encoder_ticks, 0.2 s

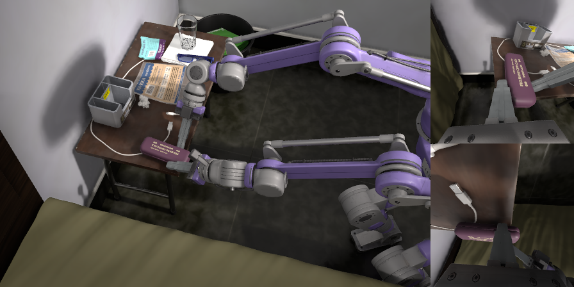R joints 31 63 108 47 74 -92, 646 -433 21, 42 45 -78, -76 65 -4, 0. L joints -32 79 104 29 22 154, 695 -368 22, 59 -64 -49, -62 -75 23, 0. Torso joints 9. Camera 822 387 1194, -19 -55 -81, -95 32 1
2400,2770,3279,2580,2887,998,0,1687,2943,3234,2375,2299,3801,0,9

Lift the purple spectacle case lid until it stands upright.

2384,2776,3275,2581,2878,1007,0,1673,2944,3237,2368,2300,3814,0,9
